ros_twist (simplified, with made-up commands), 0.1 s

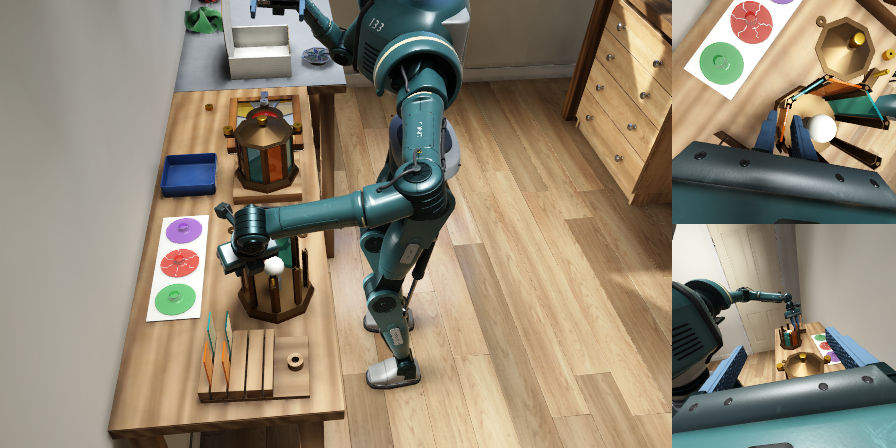R 347 -159 388, 3 100 -7, 100 -3 8, 110. L 423 460 120, 17 -38 -91, -91 -42 0, 20. Base. Camera 286 1304 1033, -4 -73 -69, -100 6 0

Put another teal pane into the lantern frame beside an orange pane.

right_twist: {linear: {x: 0.000, y: 0.000, z: 0.000}, angular: {x: 0.00, y: 0.00, z: 0.00}}
right_gripper: {position: 0.110}
left_twist: {linear: {x: 0.011, y: 0.008, z: 0.121}, angular: {x: 0.00, y: 0.00, z: 0.09}}
left_gripper: {position: 0.020}
cmd_vel: {linear: {x: 0.000, y: 0.000}, angular: {z: 0.00}}
